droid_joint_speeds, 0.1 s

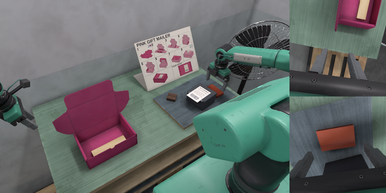R joints 108 68 -124 82 -81 73 -80, 588 -569 89, 1 0 -100, -100 -1 -1, 110. L joints 105 54 -98 79 113 -86 -64, 669 361 264, 4 -31 -95, -100 -3 -3, 44. Torso joints 620. Base. Camera 5 256 866, 63 -37 -68, -52 -85 -2

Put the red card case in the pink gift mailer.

[-0.13, -0.03, 0.00, -0.03, -0.01, -0.12, 0.00, 0.00, 0.00, 0.00, 0.00, 0.00, 0.00, 0.00, 0.00, 0.60, -0.001, 0.000, 0.000, 0.00]
